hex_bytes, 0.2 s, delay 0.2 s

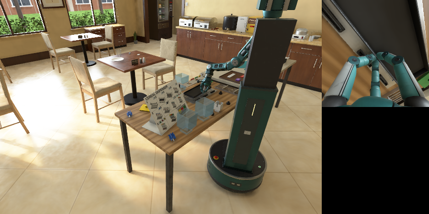R 406 824 1684, -15 98 16, 30 -11 95, 0, tips 0 -6 151, 10 6 153, -6 3 152. Base. Camera 1613, -1 51 86, 100 2 0

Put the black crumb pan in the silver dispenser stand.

7F87FB8297EF7FF837D3A800800800800800800800800800800800800
